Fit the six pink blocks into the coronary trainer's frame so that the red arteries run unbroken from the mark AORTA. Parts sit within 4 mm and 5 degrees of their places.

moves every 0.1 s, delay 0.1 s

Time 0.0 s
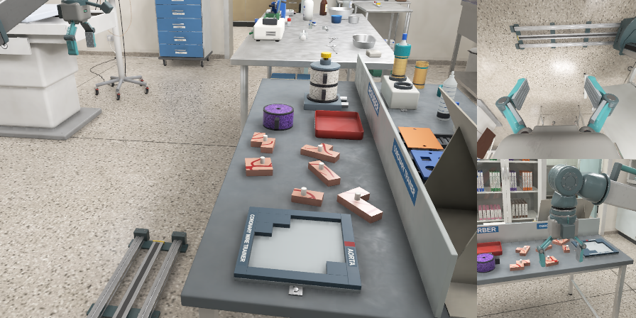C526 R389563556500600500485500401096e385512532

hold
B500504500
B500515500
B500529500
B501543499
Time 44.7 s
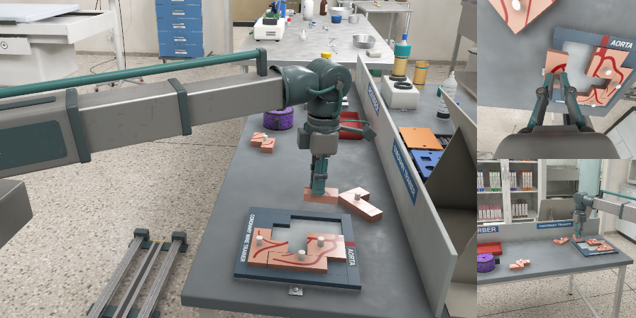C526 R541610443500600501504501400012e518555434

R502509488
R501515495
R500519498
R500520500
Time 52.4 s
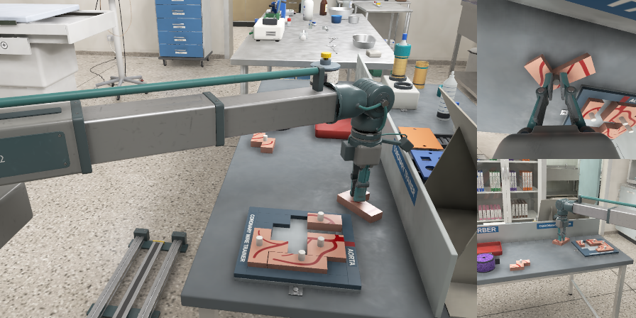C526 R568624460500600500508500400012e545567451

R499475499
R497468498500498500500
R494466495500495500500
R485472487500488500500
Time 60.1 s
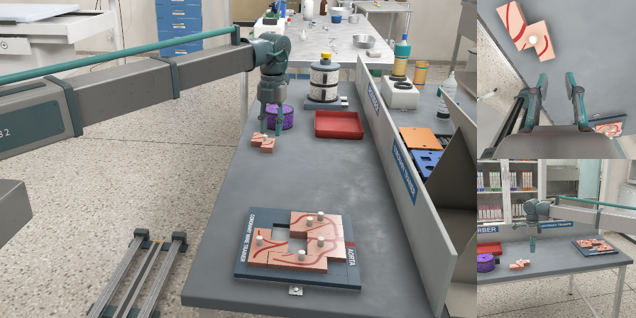C526 R522613534500600499591499458032e504557517

R493516544501497500500
R496517527
R498514514
R499509505
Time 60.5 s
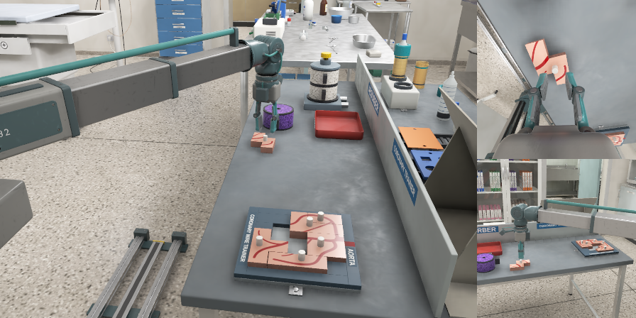C526 R520617545500600500592499461032e503560526

R500504502
hold
R500501500
hold
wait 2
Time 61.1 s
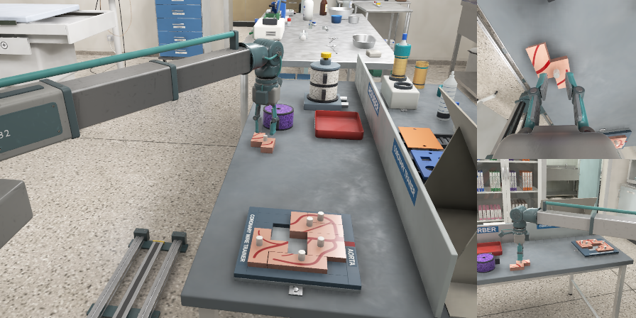C526 R520619546500600500592500461032e503562528

R500501500
R500502500
R500506500
R500510500
R500513500
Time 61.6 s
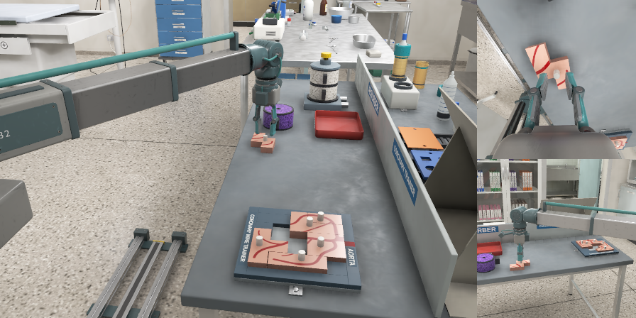C526 R520620546500600500592500461032e503563528

R500513500
R500511499
R500507499
hold
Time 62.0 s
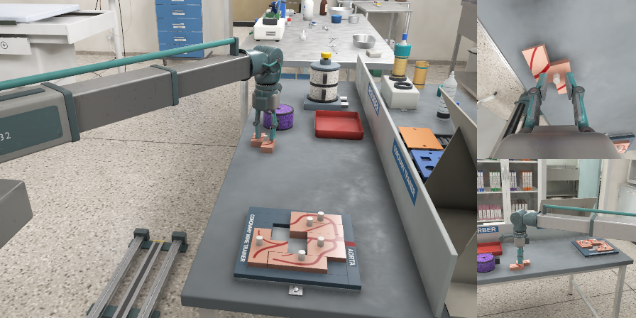C526 R520624546500600500592500461032e503566528

R500501500
R500500500500500500468
hold
hold
hold
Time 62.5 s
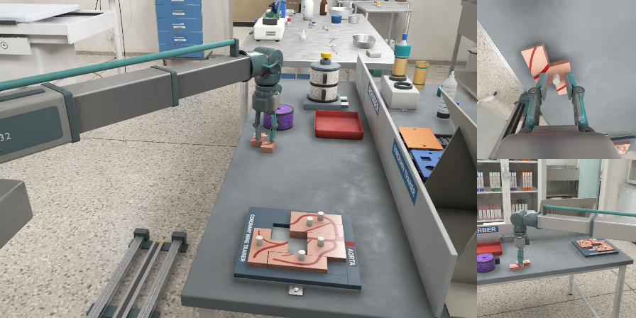C526 R520624545500600500592500461032e503567527

hold
hold
hold
hold
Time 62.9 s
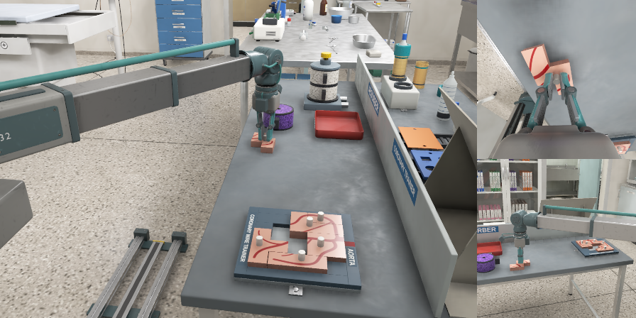C526 R520624545500600500592500461012e503567527

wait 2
R500498500
R500494500
R500484500
R500474500
R500468497500502501500
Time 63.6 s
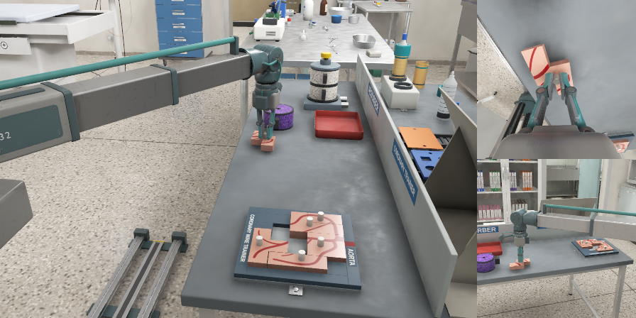C526 R520621545500600500592500461012e503564527

R500466493500506501500
R500472481500514500500
R501481467500524500500
R501490451500535500500
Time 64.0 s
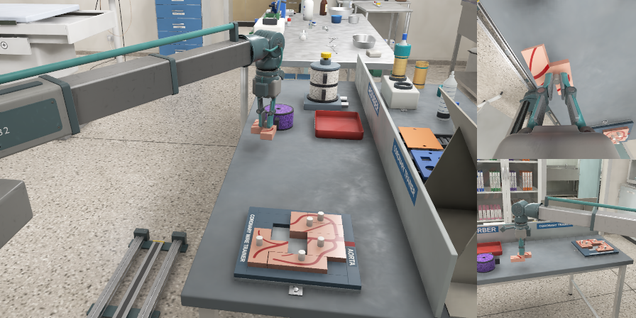C526 R520612542500600500588500453012e503557526

R502495440500544500500
R501498433500549500500
R502500429500551500500
R501500428500552500500
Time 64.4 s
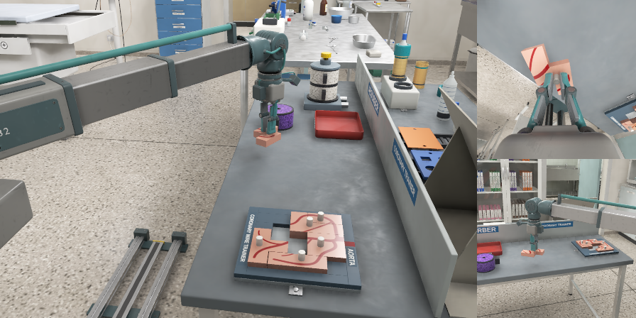C526 R521610523500600500557500418012e502555509

R502500428500553500500
R502500429499553500500
R502500429499553500500
R502500429500553500500
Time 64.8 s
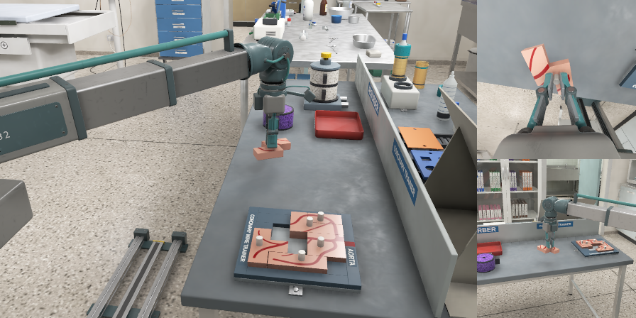C526 R521610500500600500502500400012e501555488

R501499428500553500500
R501499428500553500500
R501500428500553500500
R502500428500553500500
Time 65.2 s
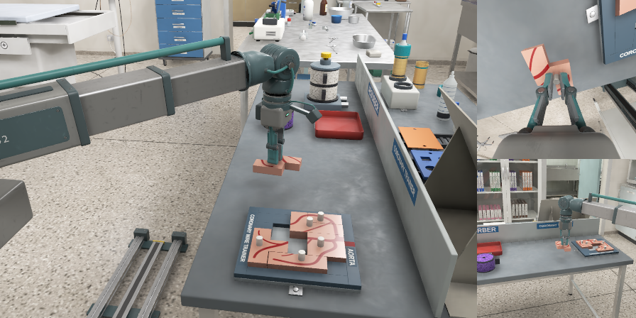C526 R522610477500600500446500416012e501555467

R502500428500553500500
R502499428499553500500
R502500429499553500500
R502500429499553500500
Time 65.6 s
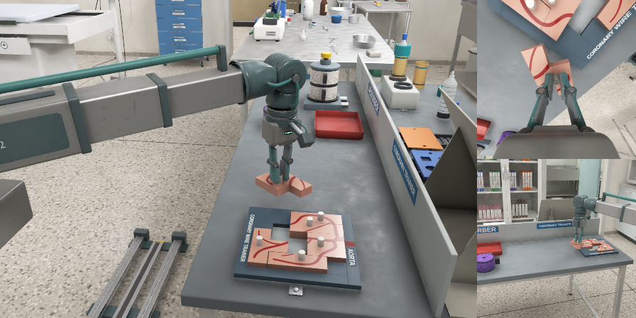C526 R522610454500600500408500460012e500555446

R501500430500551500500
R501499437500547500500
R501499446500540500500
R501500462499528500500
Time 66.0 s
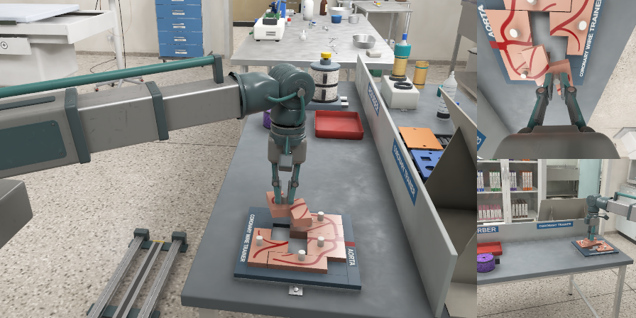C526 R523610432500600501401500515012e499555426

R501502476499517500500
R500506489499509500500
R500510495
R500513499
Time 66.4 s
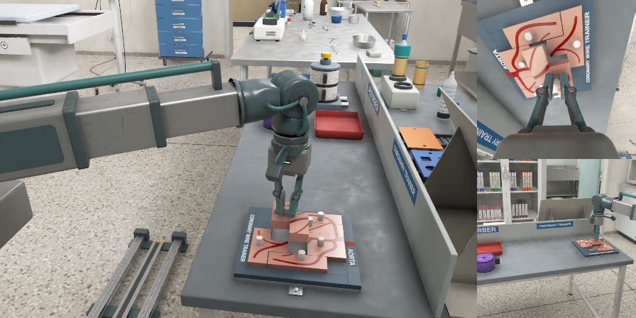C526 R523611425500600500406500535012e499556418

R500514500
R500511500
R500507500
hold
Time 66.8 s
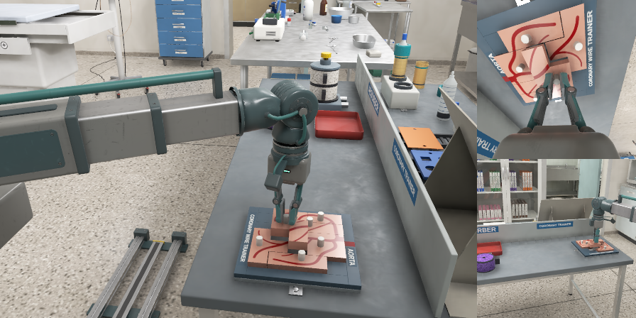C526 R523616424500600500406500535012e499559418

hold
hold
R500500500
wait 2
R500500500
R500501500
R500502500
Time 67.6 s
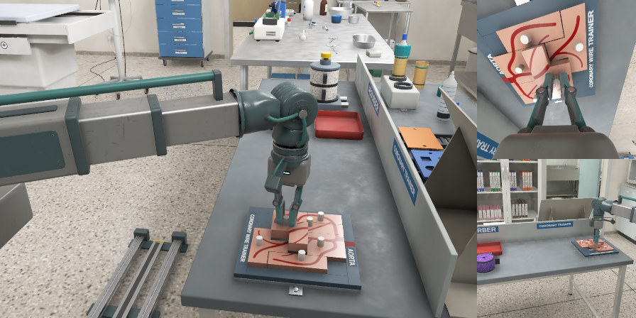C526 R523616424500600500406500535012e499560418

R500503500
R500504500
R500505500
R500506500
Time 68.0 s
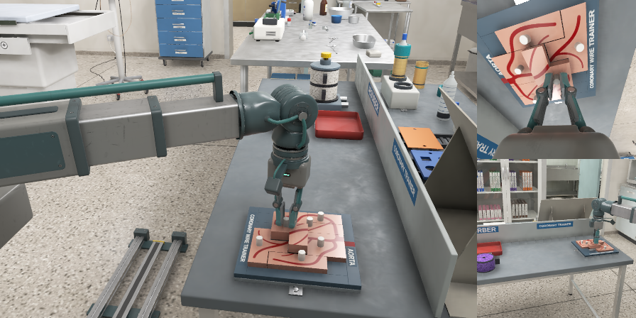C526 R523617424500600500406500535012e499561418

R500506500
R500506500
R500506500
R500506500
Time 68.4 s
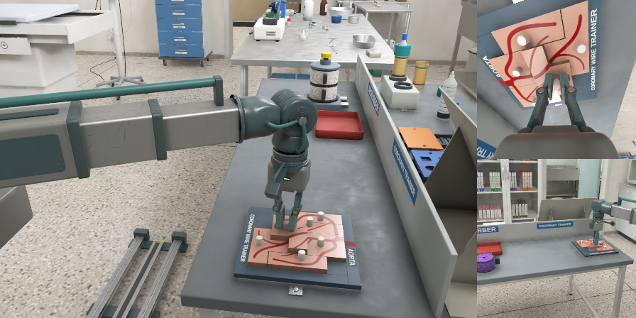C526 R523619424500600500406500535012e499563418

R500506500
R500505500
R500505500500499500500
R500504500
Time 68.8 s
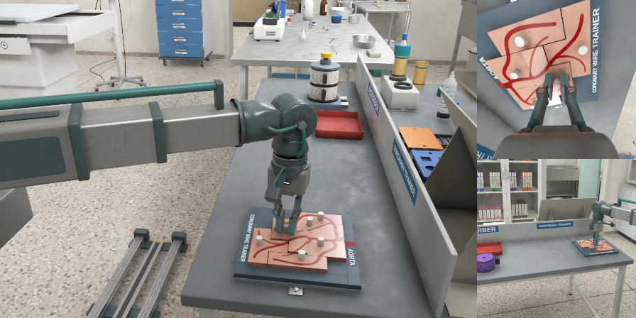C526 R523621424500600500406500535012e499564418

R500503500
hold
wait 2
R500501500500500500513
hold
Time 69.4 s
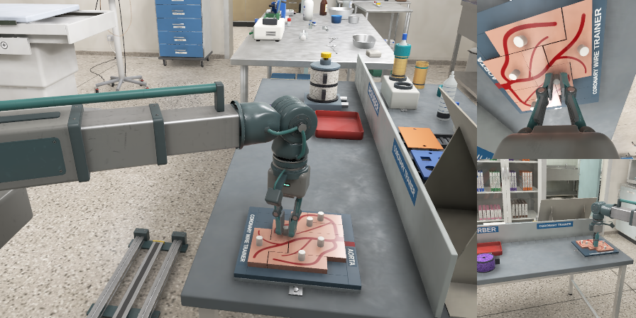C526 R523622424500600500406500534012e499565418

hold
hold
hold
hold
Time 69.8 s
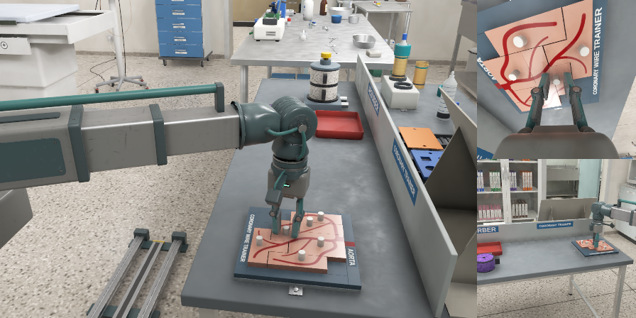C526 R523623424500600500406500534025e499566418

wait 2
R500498500
R500495500
R500487500
R500477500
R500464500
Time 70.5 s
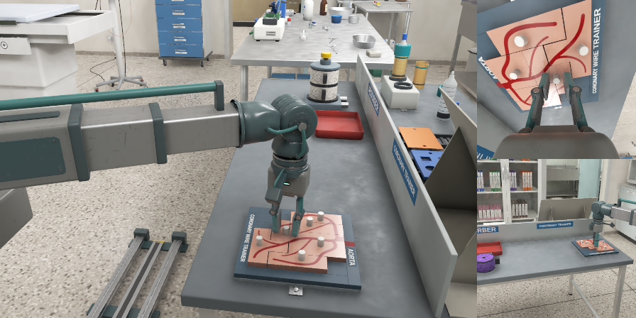C526 R523621424500600500406500534025e499564418

R500454500
R500448500
R500446500500500500540
R500452500500500500540
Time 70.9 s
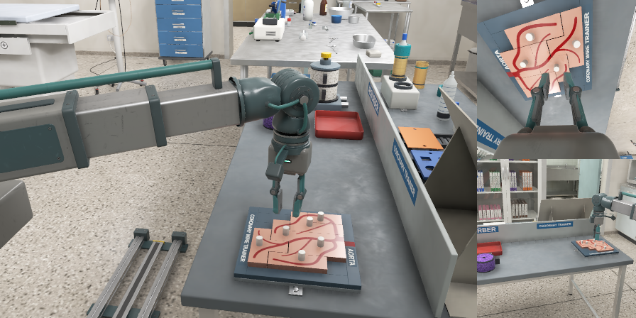C526 R523608424500600500406500534025e499553418

R500461500500500500540
R500474500500500500540
R500484500500500500540
R500492500500500500540
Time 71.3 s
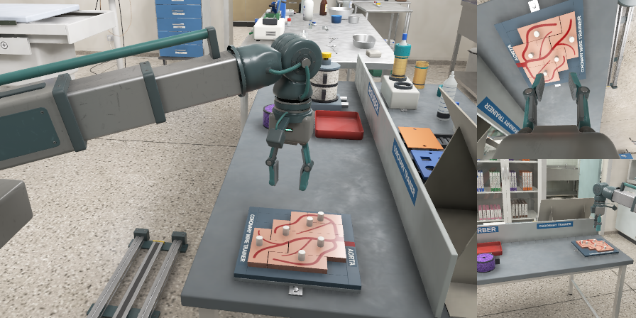C526 R523594424500600500406500534051e499542418

R500497500500500500531
R500499500
hold
hold
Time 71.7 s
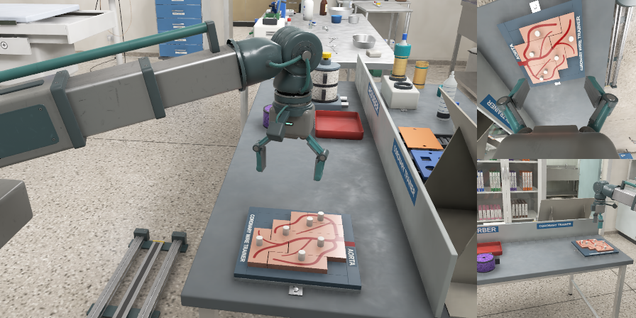C526 R523592424500600500406500534096e499540418

hold
hold
hold
hold
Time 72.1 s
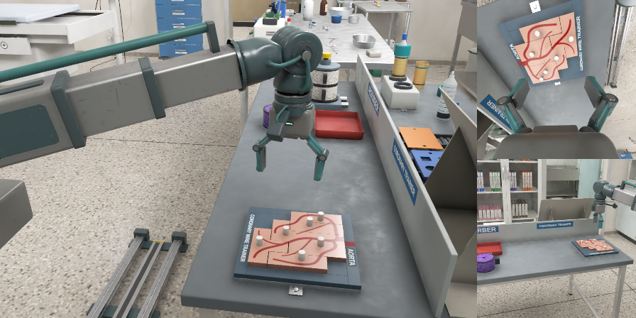C526 R523592424500600500406500534095e499540418

hold
hold
hold
hold
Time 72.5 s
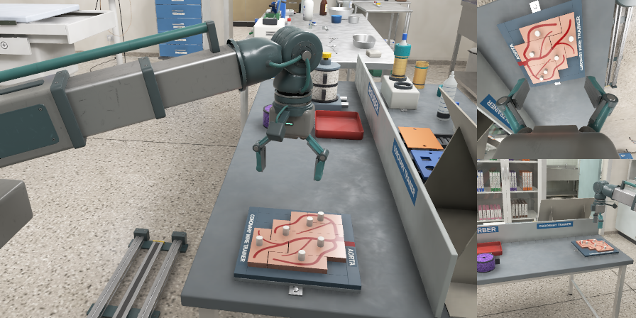C526 R523592424500600500406500534095e499540418

done
